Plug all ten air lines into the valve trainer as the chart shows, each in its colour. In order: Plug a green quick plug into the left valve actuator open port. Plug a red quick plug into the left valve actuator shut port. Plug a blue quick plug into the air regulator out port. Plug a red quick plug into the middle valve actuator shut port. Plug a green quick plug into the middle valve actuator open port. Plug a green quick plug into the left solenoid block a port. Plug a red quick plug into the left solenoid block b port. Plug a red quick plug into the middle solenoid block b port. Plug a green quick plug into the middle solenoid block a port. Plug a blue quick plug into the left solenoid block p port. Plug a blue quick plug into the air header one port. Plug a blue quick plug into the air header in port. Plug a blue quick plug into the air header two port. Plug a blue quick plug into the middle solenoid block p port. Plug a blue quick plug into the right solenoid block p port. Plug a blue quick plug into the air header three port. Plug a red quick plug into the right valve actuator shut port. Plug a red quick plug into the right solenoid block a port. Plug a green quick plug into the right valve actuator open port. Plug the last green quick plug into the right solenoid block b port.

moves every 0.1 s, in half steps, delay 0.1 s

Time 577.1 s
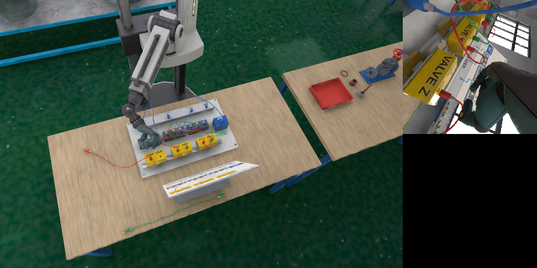C565 R458825376502534406600499501004t518531604i518565605m506536587r491532578l482532570e437798443

B497486500
R497502499 B496480500
B495474500
B493468500
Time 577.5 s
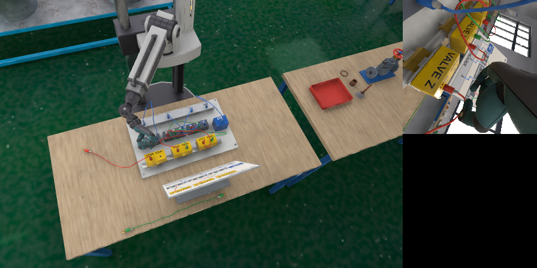C565 R451825375501534406600499501004t518531604i518565605m506536587r491532578l482532570e430798442

B492463500
B491458500
B490453500
B489449500
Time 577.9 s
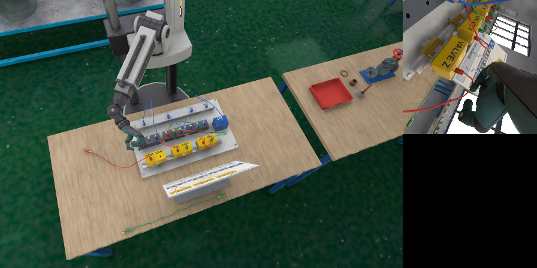C565 R435825372501534406600499501004t518531604i518565605m506536587r491532578l482532570e412798439

B489445499
B488442499
B488440500
B487438500
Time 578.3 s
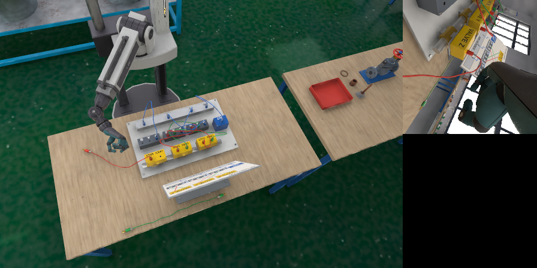C565 R411825368501534406600499501004t518531604i518565605m506536587r491532578l482532570e388798435

B487436500
B486434500
B486434500
B486434500
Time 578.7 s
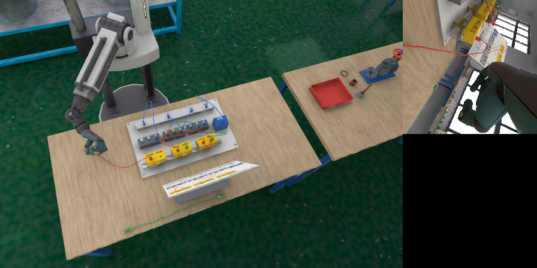C565 R383825364501534406600499501004t518531604i518565605m506536587r491532578l482532570e360798430

B487435500
B487436500
B487437500
B487440499
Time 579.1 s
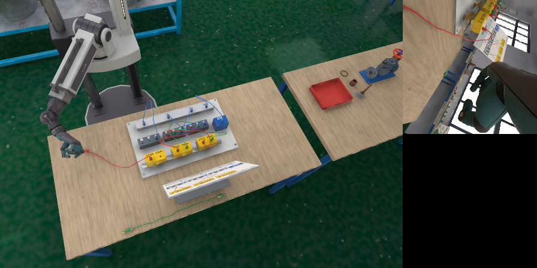C565 R356825359501534406600499501004t518531604i518565605m506536587r491532578l482532570e333798426

B488444499
B489447500
B490450500
B491455500
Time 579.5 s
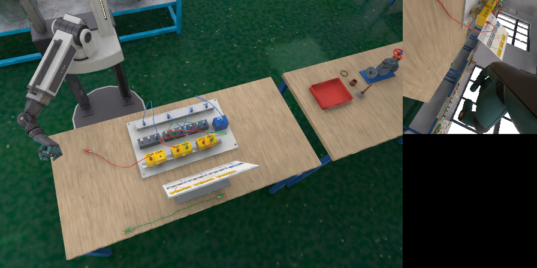C565 R332825355501534406600499501004t518531604i518565605m506536587r491532578l482532570e310798422

B492460500
B493465500
B494470500
B495476500
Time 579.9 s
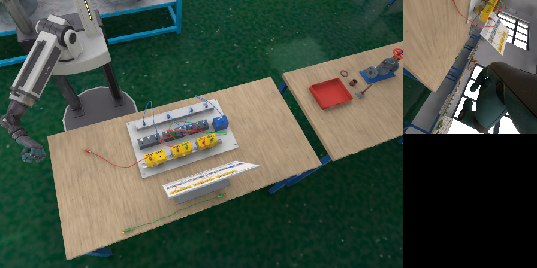C565 R316825352501534406600499501004t518531604i518565605m506536587r491532578l482532570e295798419

B496482500
B497488500
B499494500
hold
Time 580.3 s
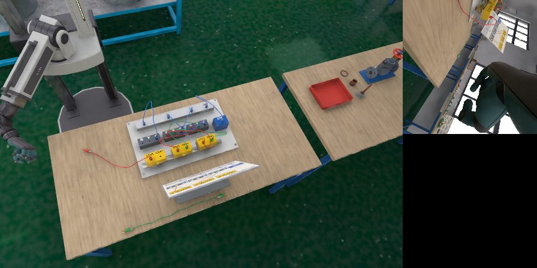C565 R309825351501534406600499501004t518531604i518565605m506536587r491532578l482532570e289798419

hold
hold
hold
hold
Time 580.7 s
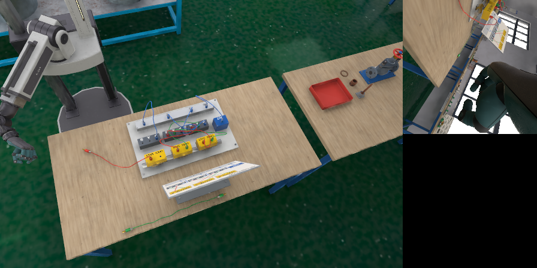C565 R309825351501534406600499501004t518531604i518565605m506536587r491532578l482532570e289798419

R510500511504494501500t500499500i500501500
R525502527510488503500t500496500i500503500
R544510535518478504500
R562520537527470505500
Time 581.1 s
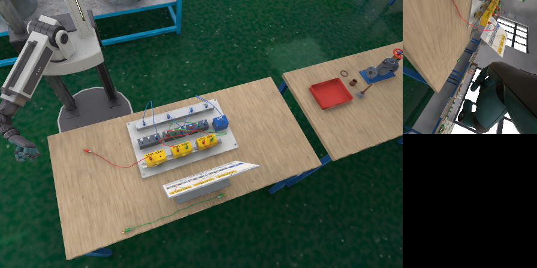C565 R314826356509540409600500510009t518528604i518567605m506536587r491532578l482532570e291796420

R572528534534466507500
R574532533537464508500
R570534530538464510500
R569532526536466512500
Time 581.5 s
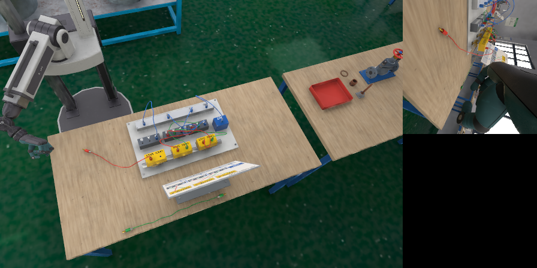C565 R329833364526562426594501534010t518527604i518567605m506536587r491532578l482532570e298793413

R568532522538466516500
R566534523538468518500
R563536522539470520500
R562534520538472523500
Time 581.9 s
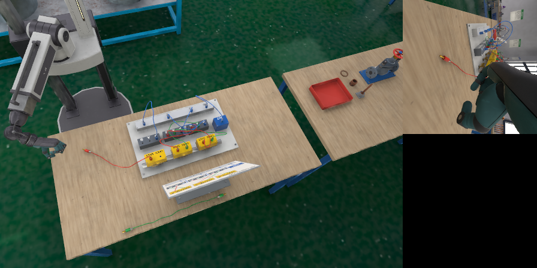C565 R343841370531582452584500554010t518527604i518567605m506536587r491532578l482532570e310793401

R562534520537472525500
R561536521537472525500
R559536521535474528500
R557536522534476530500
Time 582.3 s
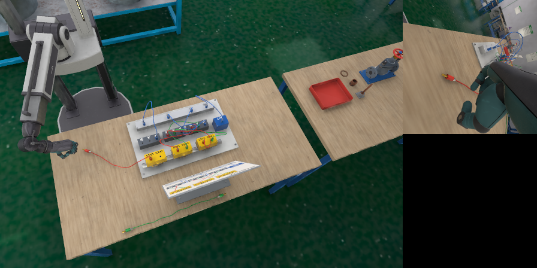C565 R356849376521596480572499569010t518527604i518567605m506536587r491532578l482532570e328795388

R557538522533478533500
R555542523531478533500
R551542522529480532500
R543542519523482530500
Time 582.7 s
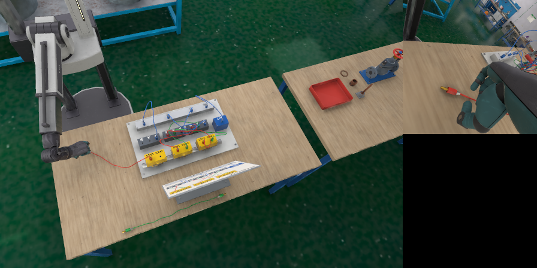C565 R366858382499600504561498580010t518527604i518567605m506536587r491532578l482532570e349802379

R533540514520486525500
R520536510515492518500
R508520504
R503506501
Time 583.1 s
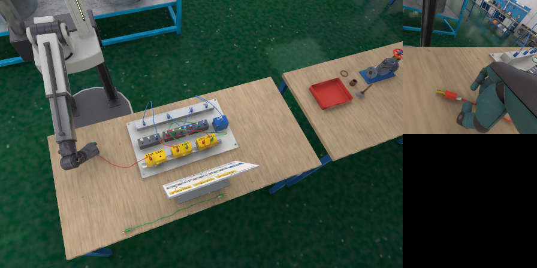C565 R371865385484598514555497583010t518527604i518567605m506536587r491532578l482532570e361810375

R500500500500500500500
hold
R496502499
R483506506
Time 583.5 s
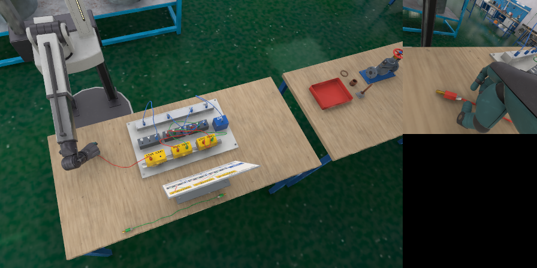C565 R371865385484598514555497583010t518527604i518567605m506536587r491532578l482532570e361810376

R473512514
R473518514500502500500
R480524509
R487524505
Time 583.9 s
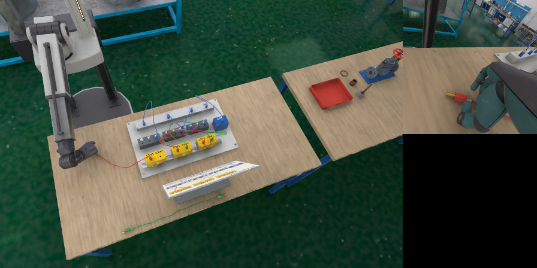C565 R366869388485598514556497583010t518527604i518567605m506536587r491532578l482532570e356813378

R492522503
R496518501
R499514498
hold
